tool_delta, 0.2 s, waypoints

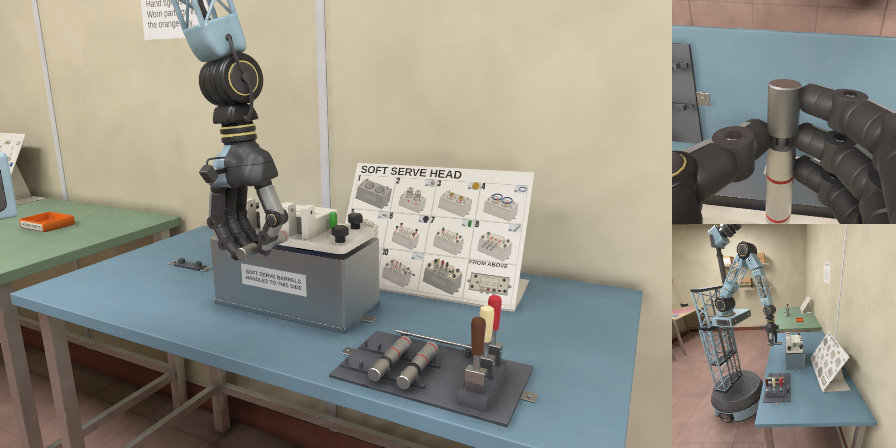R -151 285 932, 8 100 -4, -86 9 50, 13, tips 0 -20 175, 30 17 178, 0 16 177, -30 18 178. Base. Camera 486, -1 26 96, 100 3 0

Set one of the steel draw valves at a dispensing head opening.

R481500499499500500487t500525488i500486495m500489496r500486495 B500500500
